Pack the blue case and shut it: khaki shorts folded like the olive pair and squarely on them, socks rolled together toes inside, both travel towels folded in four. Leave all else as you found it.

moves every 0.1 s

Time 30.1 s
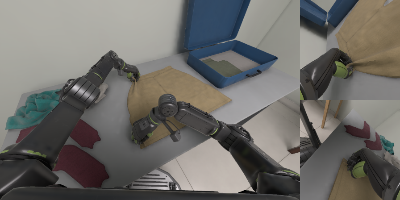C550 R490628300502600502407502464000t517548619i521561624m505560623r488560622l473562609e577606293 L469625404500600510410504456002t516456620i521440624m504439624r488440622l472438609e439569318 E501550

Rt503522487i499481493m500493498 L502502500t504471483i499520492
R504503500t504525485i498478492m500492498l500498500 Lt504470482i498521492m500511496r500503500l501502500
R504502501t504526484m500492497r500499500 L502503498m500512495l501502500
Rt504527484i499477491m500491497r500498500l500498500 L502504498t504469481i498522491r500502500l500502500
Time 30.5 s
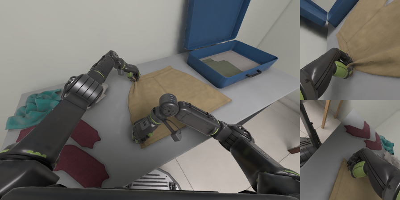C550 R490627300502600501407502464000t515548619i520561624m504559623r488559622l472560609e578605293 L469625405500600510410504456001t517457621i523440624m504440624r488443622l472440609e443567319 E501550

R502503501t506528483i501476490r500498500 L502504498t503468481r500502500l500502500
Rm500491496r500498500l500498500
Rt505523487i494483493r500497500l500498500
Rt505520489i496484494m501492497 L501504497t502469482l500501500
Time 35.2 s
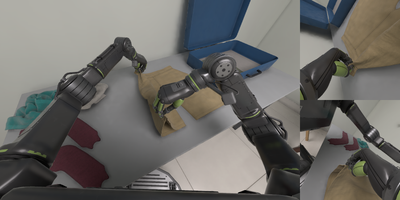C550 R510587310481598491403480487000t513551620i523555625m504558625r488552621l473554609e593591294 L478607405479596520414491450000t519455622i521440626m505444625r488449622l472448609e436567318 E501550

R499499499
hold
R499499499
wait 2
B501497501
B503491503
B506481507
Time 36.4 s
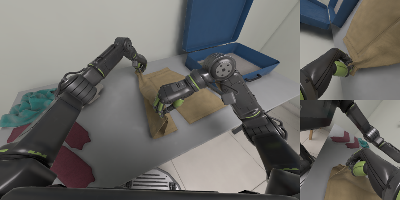C550 R510587310482598491403481487000t513551620i523555625m504558625r488552621l473554609e594592294 L479607406479596520414492450000t519455622i521440626m505444625r488449622l472448609e437567319 E501550

B519443522
B520439523
R500499498 B522437524
B522437524
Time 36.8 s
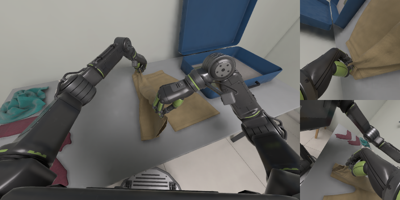C550 R509588310481598491403480487000t513551620i523555625m504558625r488552621l473554609e593591294 L478607406479596520414492450000t519455622i521440626m505444625r488449622l472448609e436567318 E501550

B521438524
B520441523
B519445521
B517450519
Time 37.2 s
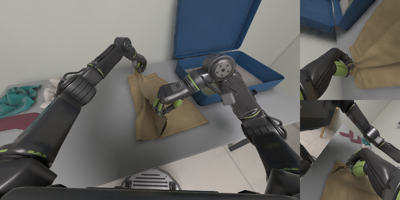C550 R509588310481598491403480487000t513551620i523555625m504558625r488552621l473554609e592592294 L478607405479596520414491450000t519455622i521440626m505444625r488449622l472448609e435567318 E501550

B514457516
B511465514
B508474510
B505483506
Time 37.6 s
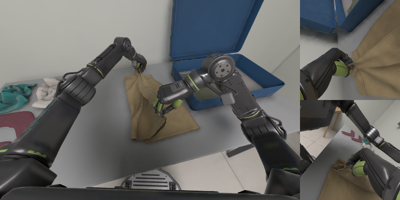C550 R509588310481598491403480487000t513551620i523554625m504558625r488552621l473554609e593591295 L478607405479596520414491450000t519455622i521440626m505444625r488449622l472448609e435567318 E501550

hold
hold
hold
hold
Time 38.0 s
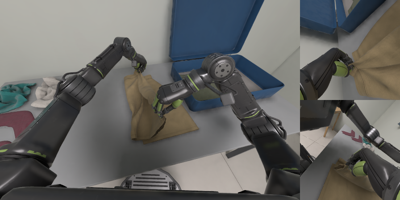C550 R509587310482598491403480487000t513551620i523554625m504558625r488552621l473554609e593591294 L478607405479596520414492450000t519455622i521440626m505444625r488449622l472448609e436567318 E501550

hold
hold
hold
hold
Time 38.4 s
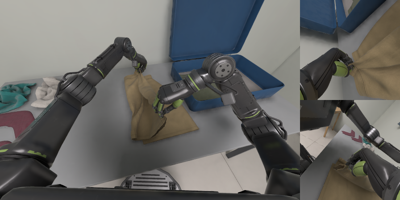C550 R509588310481598491403480487000t513551620i523554625m504558625r488552621l473554609e593592294 L478608405479596520414491450000t519455622i521440626m505444625r488449622l472448609e436567318 E501550

hold
hold
R498499498 L498499497 B501499500
R496499497 L495499496 B502497500
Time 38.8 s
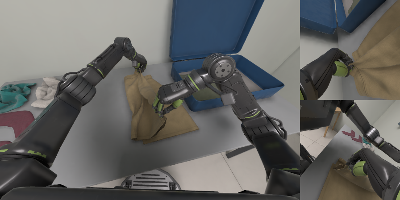C550 R509588310481598491403480487000t513551620i523554625m504558625r488552621l473554609e593592294 L478607405479596520414492450000t519455622i521440626m505444625r488449622l472448609e435567318 E501550

R494499496 L493499496 B503494499
R492499495 L492499495 B505493499
R492499494 L491499494 B506492499
R490499493 L489499494 B506490499
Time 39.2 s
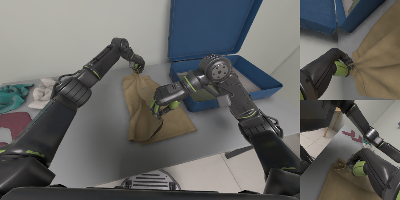C550 R506588308481598491403480487000t513551620i523554625m504558625r488552621l473554609e591592296 L475608403479596520414492450000t519455622i521440626m505444625r488449622l472448609e430569317 E501550

R488499492 L487499492 B507489499
R487499491 L487498491500499500500 B508489499
R486499492500499500500 L485498491 B508488498
R485499492 L484499491 B508487498
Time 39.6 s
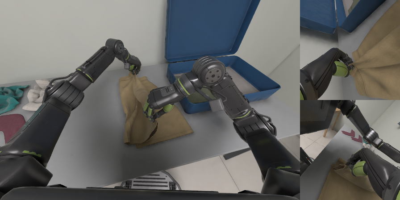C550 R501588305482598491403481487000t513551620i523554625m504558625r488552621l473554609e588592298 L470607401479596520414492449000t519455622i521440626m505444625r488449622l472448609e424571316 E501550

R486499491 L484499490 B508486499
R486499490 L485499490 B509486499
R486499490 L485498491 B509486498
R486499491 L485499492 B509487498
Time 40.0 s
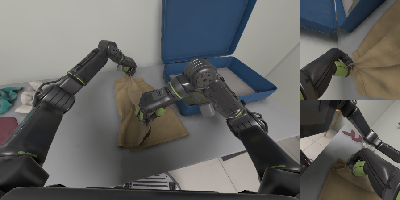C550 R494588301482598491403481486000t513551620i523554625m504558625r488552621l473554609e582592300 L462607396479596520414492449000t519455622i521440626m505444625r488449622l472448609e416573312 E501550

R487499492 L486499492 B508488499
R487499492 L486498491500499500500 B507489499
R489498492 L488498492 B506490499
R491499493500499501500 L490499493 B506491499
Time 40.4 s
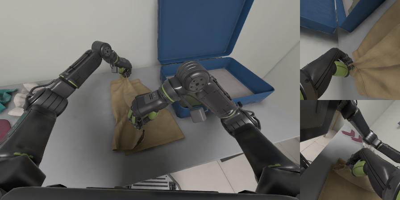C550 R489588298482598491403481486000t513551620i523554625m504558625r488552621l473554609e578592302 L456607393478596520415492449000t519455622i521440626m505444625r488449622l472448609e410574309 E501550

R492499494 L491499494 B505492499
R493499496 L493499495 B505493499
R495499496 L495498496 B503495499
R497499497 L497498497 B502497500
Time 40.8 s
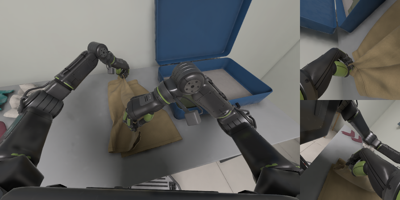C550 R486588297481598491403480485000t513551620i523554625m504558625r488552621l473554609e575593303 L453607391478596520415491449000t519455622i521440626m505444625r488449622l472448609e407575307 E501550

L498499498
hold
hold
hold
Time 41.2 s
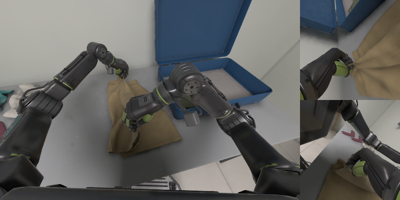C550 R485588296481598491403480485000t513551620i523554625m504558625r488552621l473554609e575593303 L453608391479596520415492449000t519455622i521440626m505444625r488449622l472448609e406575307 E501550

hold
hold
R506501499500500501500 L502499499500500501500
R512503499500500503500 L503500499499500502500
R518505500500501504500 L504502499499500504500
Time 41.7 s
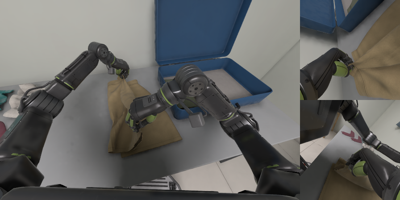C550 R488589297478597491404477486000t513551620i523554625m504558625r488552621l473554609e578594301 L453608391477595519415489449000t519455622i521440626m505444625r488449622l472448609e407575308 E501550

R522507501500501505500 L506502500499500505500
R524509501500501506500 L506502500499500505500
R524510501500501506500 L506502500499500505500
R524511501500501506500 L506503499499501506500
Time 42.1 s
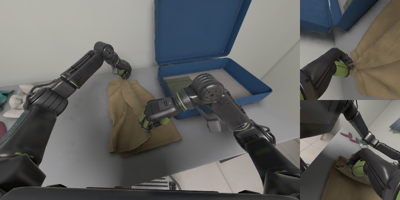C550 R497592297471595491405470487000t513551620i523554625m504558625r488552621l473554609e589599291 L455610391470594518416483449000t519455622i521440626m505444625r488449622l472448609e411574310 E501550

R522512501500500506500 L505503500498501506500
R521513502499500505500 L505503500498500505500
R521513503499501505500 L506503500499500505500
R520514503499501504500 L506504500499500506500
